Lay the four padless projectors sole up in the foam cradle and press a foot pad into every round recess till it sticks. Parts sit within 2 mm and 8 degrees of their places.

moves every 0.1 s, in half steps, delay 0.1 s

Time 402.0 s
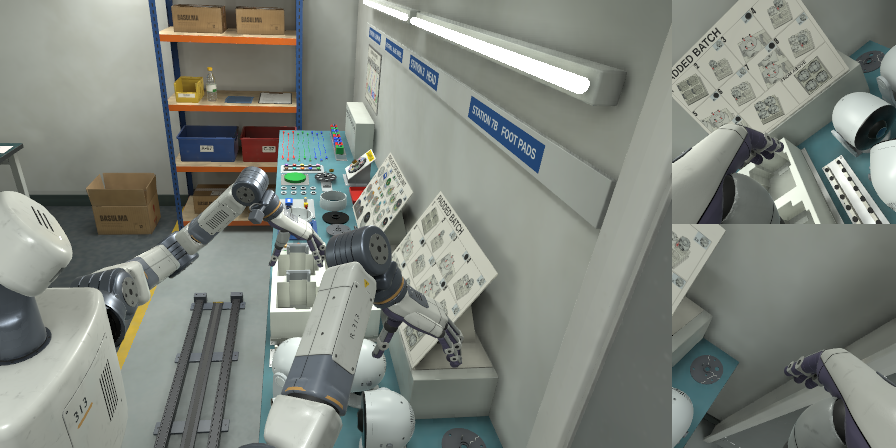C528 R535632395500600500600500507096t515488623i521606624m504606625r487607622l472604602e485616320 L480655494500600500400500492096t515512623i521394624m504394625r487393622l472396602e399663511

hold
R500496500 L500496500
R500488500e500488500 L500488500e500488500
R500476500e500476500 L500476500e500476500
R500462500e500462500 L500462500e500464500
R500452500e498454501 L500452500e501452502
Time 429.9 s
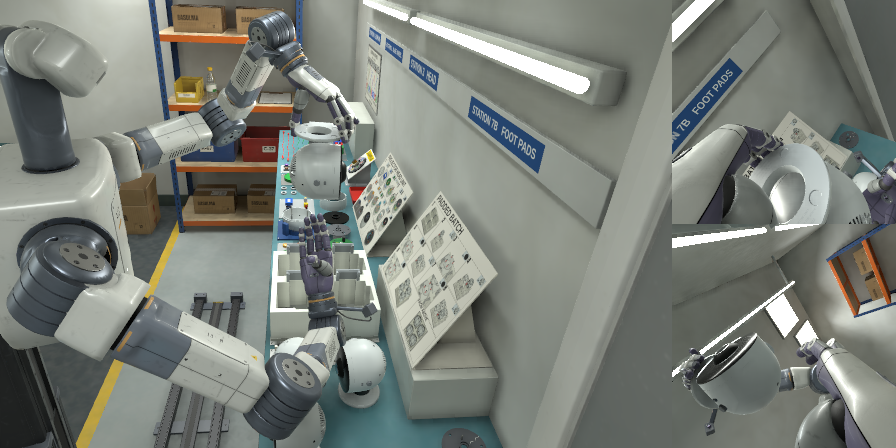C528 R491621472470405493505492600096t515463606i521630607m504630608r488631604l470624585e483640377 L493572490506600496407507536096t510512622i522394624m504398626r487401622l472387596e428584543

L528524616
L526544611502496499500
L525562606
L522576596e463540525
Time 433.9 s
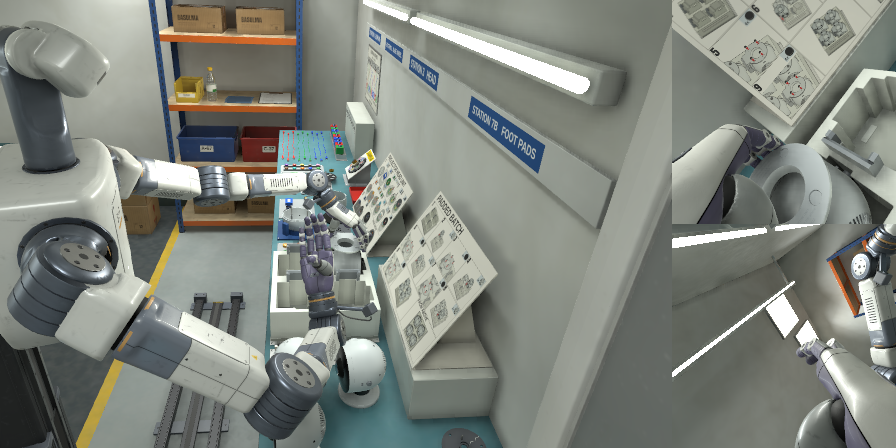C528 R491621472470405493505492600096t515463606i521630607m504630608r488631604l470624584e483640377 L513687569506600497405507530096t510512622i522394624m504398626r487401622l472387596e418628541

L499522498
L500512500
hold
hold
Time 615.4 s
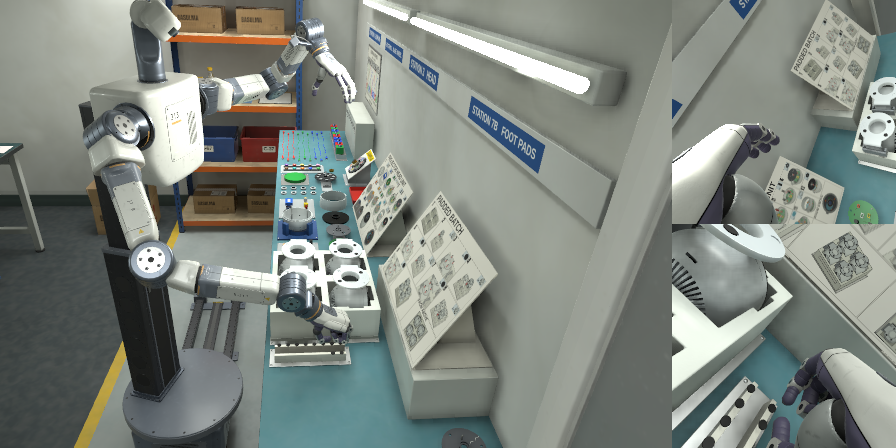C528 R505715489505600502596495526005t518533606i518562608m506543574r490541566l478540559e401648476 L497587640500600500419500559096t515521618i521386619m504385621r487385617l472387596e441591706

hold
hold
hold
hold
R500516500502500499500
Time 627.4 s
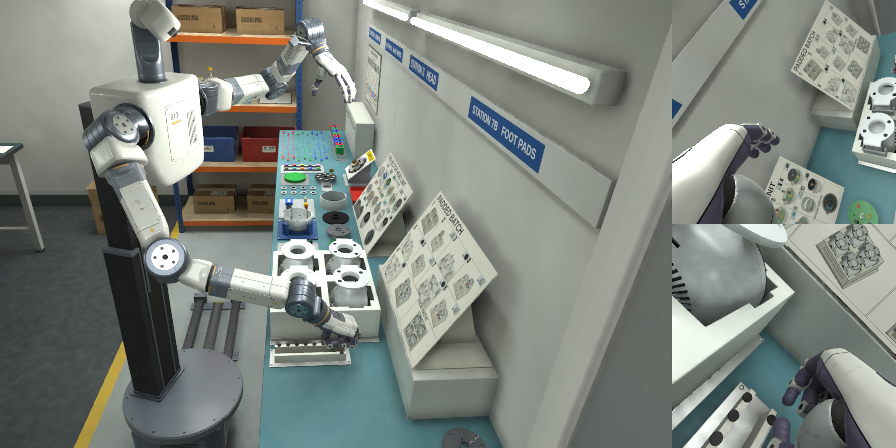C528 R511718489506600501596494526004t517533606i518561608m507543574r490540566l479540559e407649481 L497587640500600500419500559096t515521618i521386619m504385621r487385617l472387596e441592706

R500530500
R500518500
hold
Rt500500501
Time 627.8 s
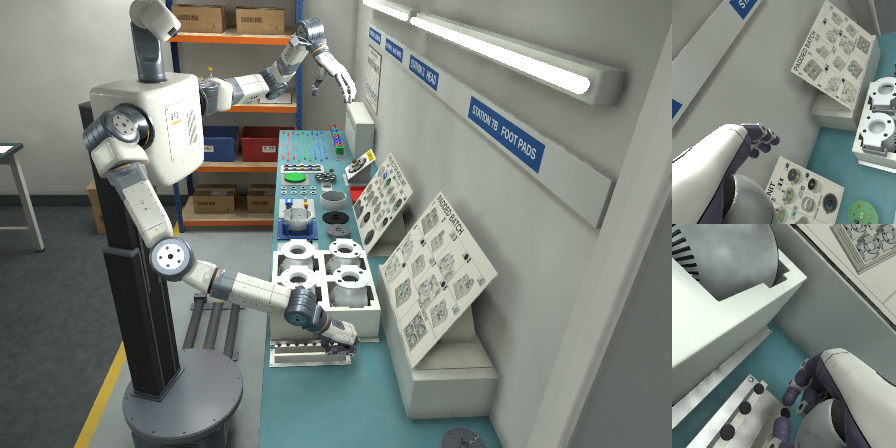C528 R511724489506600501596494526004t517533606i518561608m507543574r490540566l479540559e409650484 L497587640500600500419500559096t515521618i521386619m504385621r487385617l472387596e441592706

hold
hold
Rt500504501i500495500
hold
Ri501495500
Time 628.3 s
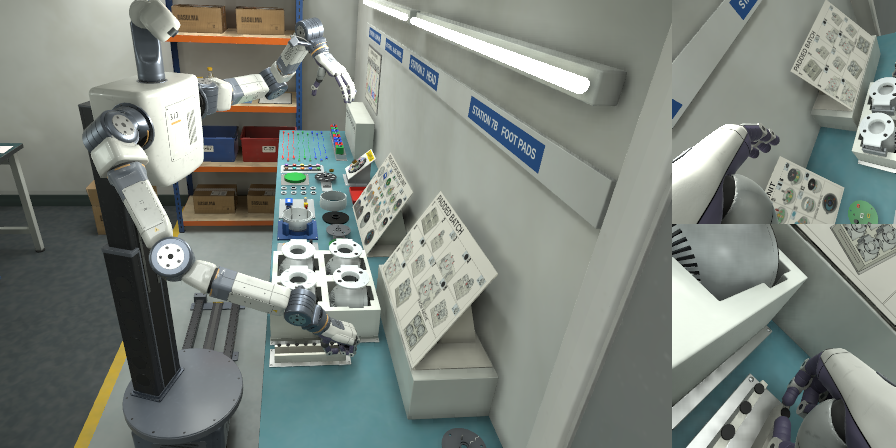C528 R511724489506600501596494526003t517534606i518560608m507543574r490540566l479540559e408650484 L497587640500600500419500559096t515521618i521386619m504385621r487385617l472387596e441592706

Ri500500499
Rt500498500i500498499
Rt500498499m500500499r500500498l500500499
Rm500500498l500500498
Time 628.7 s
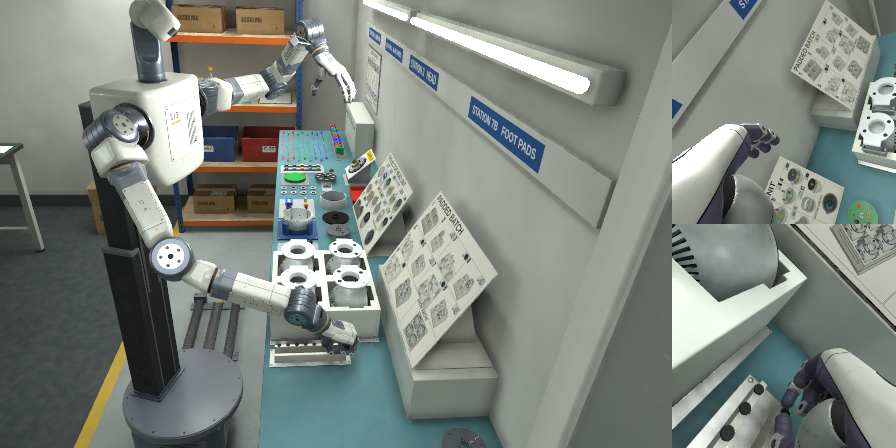C528 R511724489506600501596494526000t517537606i518559608m507543574r490540566l479540559e409650484 L497587640500600500419500559096t515521618i521386619m504385621r487385617l472387596e441592706

Rr500500497
Rm500500498
Rl500500499
hold
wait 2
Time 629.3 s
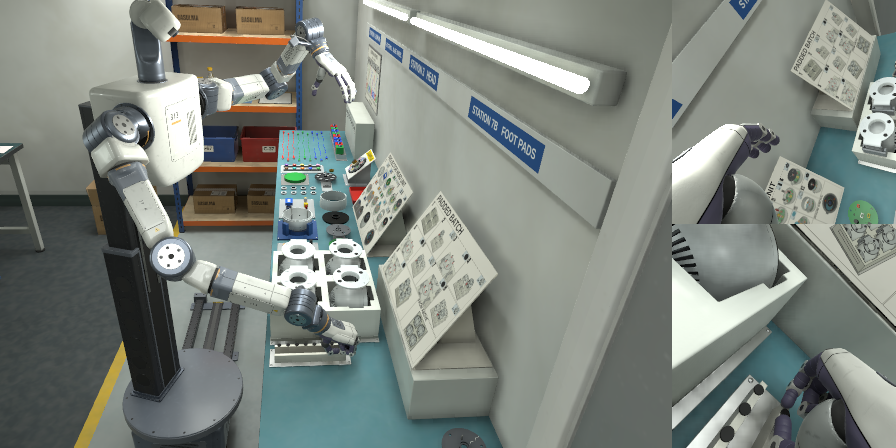C528 R511724489506600501596494526001t517535605i518558608m507543571r490540563l479540557e409650484 L497587640500600500419500559096t515521618i521386619m504385621r487385617l472387596e441592706

R497502500m500500499
hold
R497500500
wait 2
R497498500500498500500
R497496500
R500494500i500498499
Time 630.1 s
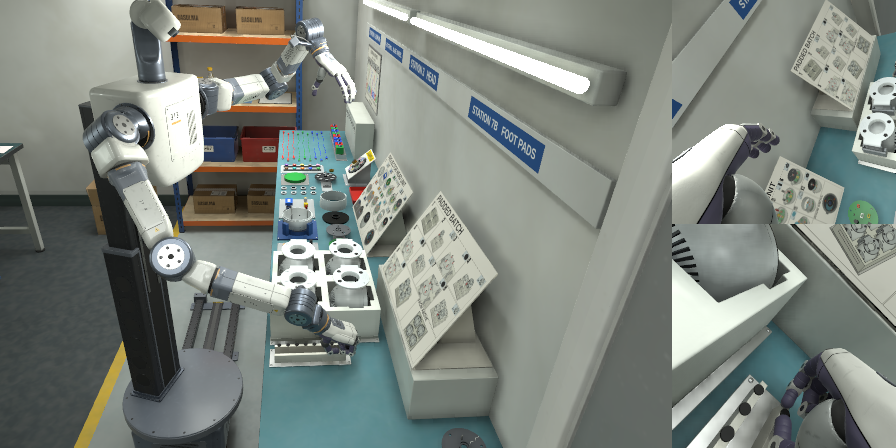C528 R511724489506600501596494526001t517535605i518558608m507543570r490540563l479540557e408650484 L497587640500600500419500559096t515521618i521386619m504385621r487385617l472387596e441592706

R501490502t500501500i500498499
R503478500
R500460500e488488473
R500432497e485480463
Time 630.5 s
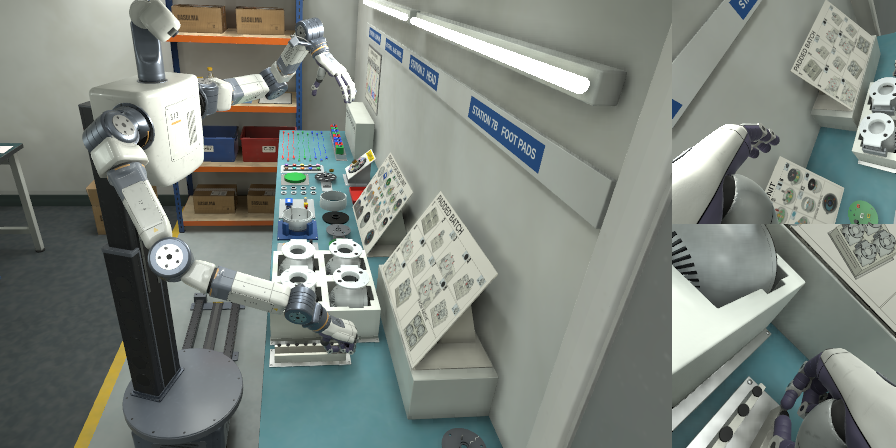C528 R511722489506600502596494527000t517535606i519557608m507543570r490540563l479540557e408650483 L497587640500600500419500559096t515521618i521386619m504385621r487385617l472387596e441592706

R500406500
R500388500
R501382502
R506384513
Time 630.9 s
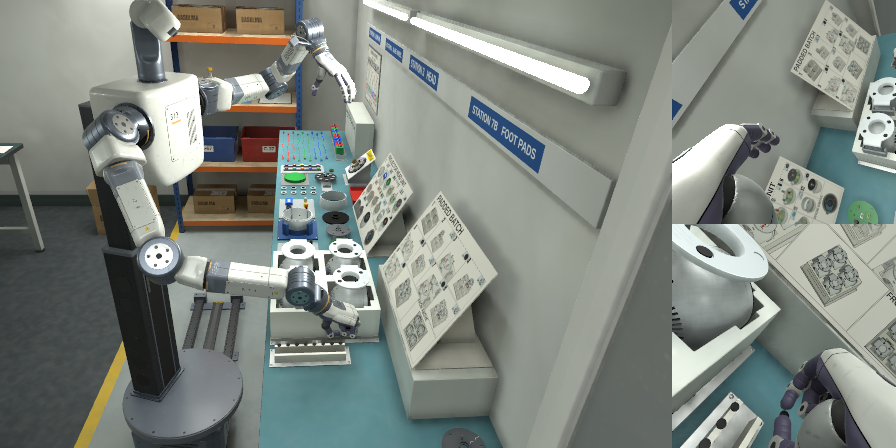C528 R511706489506600501596494527000t517535606i519556608m507543570r490540563l479540557e405645476 L497587640500600500419500559096t515521618i521386619m504385621r487385617l472387596e441591706

R514392533
R525418562501500502500
R536448587
R544476607500500503500
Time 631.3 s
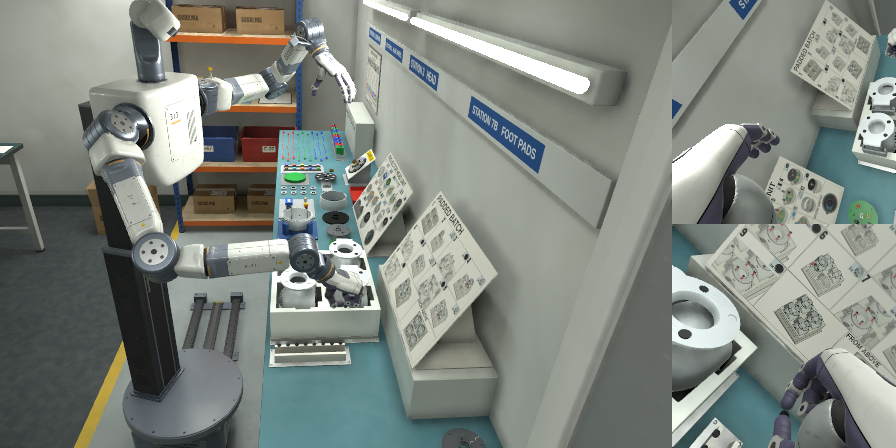C528 R513686495506600501596494526000t517535606i519556608m507543570r490540563l479540557e407641472 L497587640500600500419500559096t515521618i521386619m504385621r487385617l472387596e441591706

R546492612
R544502607
R537512596
R527524568498500501500
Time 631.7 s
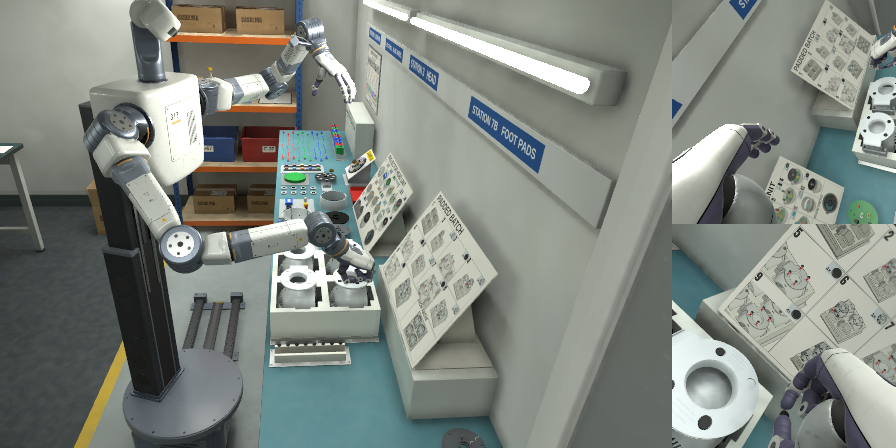C528 R521683515505600501596495527000t517535606i519556608m507543570r490540563l479540557e417641483 L497587640500600500419500559096t515521618i521386619m504385621r487385617l472387596e441591706

R515534537
R506532511
hold
R499506498
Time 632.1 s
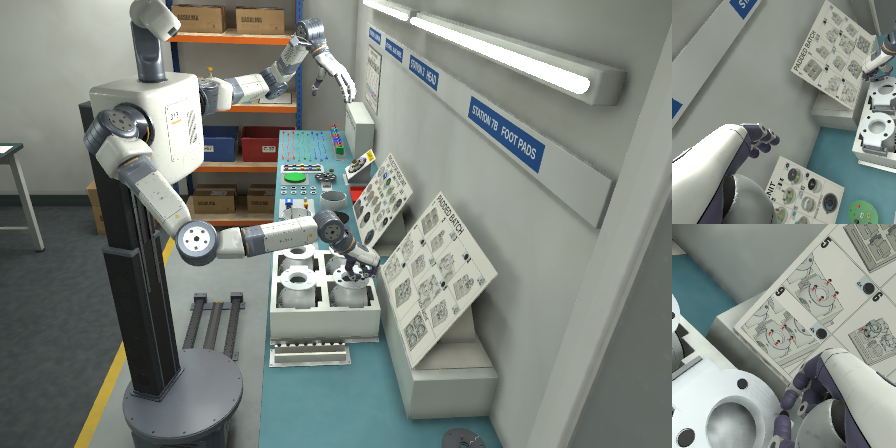C528 R525688524504600501596496526000t517535606i519556608m507543570r490540563l479540557e422642491 L497587640500600500419500559096t515521618i521386619m504385621r487385617l472387596e441591706

hold
hold
R502504499502502499500
R502508499
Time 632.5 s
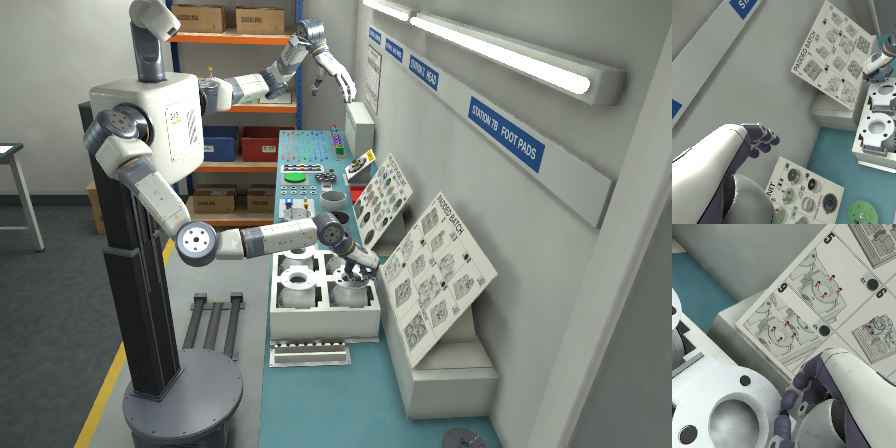C528 R525689524504600501596496527000t517535606i519556608m507543570r490540563l479540557e422643491 L497587640500600500419500559096t515521618i521386619m504385621r487385617l472387596e441591706

R502508499
hold
hold
hold
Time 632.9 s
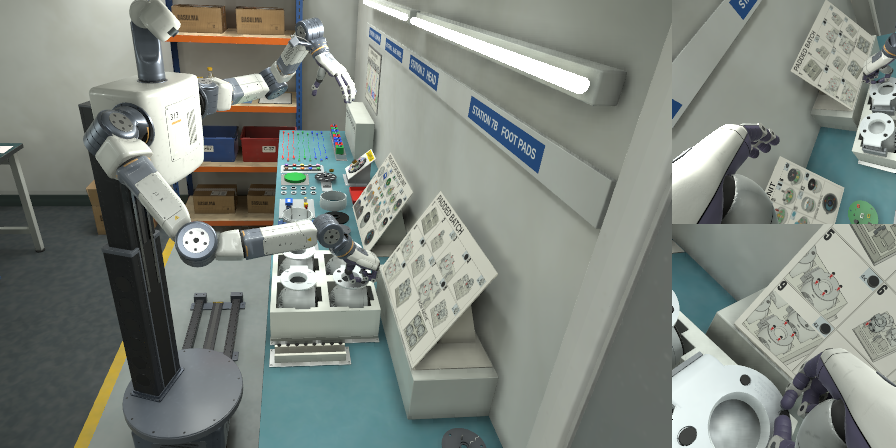C528 R525690524505600501597495526000t517535606i519556608m507543570r490540563l479540557e421643491 L497587640500600500419500559096t515521618i521386619m504385621r487385617l472387596e441591706

Ri500499500
Rt499500500i500499500
Rt500498500i500502500
Rt500497500i500503500
Rt501498500i500504500m500500501r500500501
